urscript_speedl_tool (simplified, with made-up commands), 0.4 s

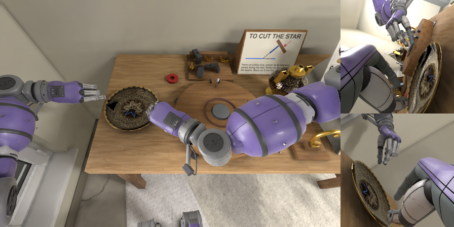R -43 422 258, -26 73 63, -79 -53 29, 11, tips 15 28 125, 15 65 125, 7 44 74, -10 40 66. L -244 424 330, 56 68 48, -83 47 31, 11, tips 15 -28 124, 15 -65 125, 6 -44 74, -10 -40 66. Base. Head -10 58. Camera 509, 0 85 53, 100 0 0

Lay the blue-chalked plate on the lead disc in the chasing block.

right: speedl(in_tool([0.005, -0.008, 0.012, 0.01, 0.00, -0.01]), a=5)
right: rq_move(226)
right: set_thumb([0.000, 0.000, 0.000])
right: set_index([0.000, 0.000, 0.000])
right: set_middle([0.000, 0.000, 0.000])
right: set_ring([0.000, 0.000, 0.000])
left: speedl(in_tool([0.005, 0.007, 0.010, -0.01, 0.00, -0.01]), a=5)
left: rq_move(224)
left: set_thumb([0.000, 0.000, 0.000])
left: set_index([0.000, 0.000, 0.000])
left: set_middle([0.000, 0.000, 0.000])
left: set_ring([0.000, 0.000, 0.000])
set_base([0.000, 0.000, 0.000])
set_head([0.00, 0.00])
